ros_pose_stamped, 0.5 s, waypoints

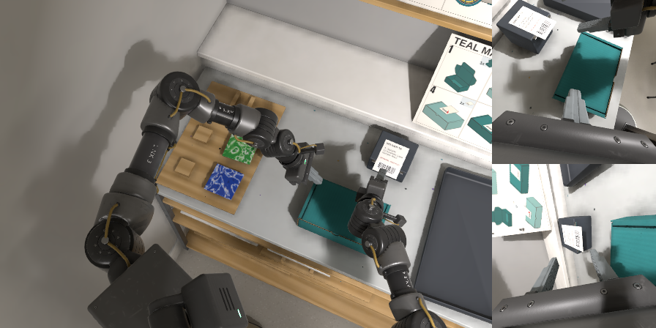R 717 3 156, 77 26 -58, -51 -28 -81, 60. L 608 140 147, 28 -50 -82, -87 -49 0, 0. Base. Camera 69 -204 1574, 27 33 -90, 70 -71 -5
right_pose: {position: {x: 0.7169, y: 0.0032, z: 0.1557}, orientation: {x: -0.749, y: 0.478, z: -0.286, w: 0.359}}
right_gripper: {position: 0.0603}
left_pose: {position: {x: 0.6080, y: 0.1403, z: 0.1474}, orientation: {x: 0.822, y: -0.484, z: 0.259, w: 0.151}}
left_gripper: {position: 0.0000}
base: {forward: 0.0000, left: 0.0000, turn_left: 0.000}

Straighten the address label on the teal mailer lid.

right_pose: {position: {x: 0.7953, y: 0.0285, z: 0.0943}, orientation: {x: -0.710, y: 0.534, z: -0.275, w: 0.369}}
left_pose: {position: {x: 0.6078, y: 0.1401, z: 0.1475}, orientation: {x: 0.822, y: -0.484, z: 0.259, w: 0.152}}
left_gripper: {position: 0.0001}
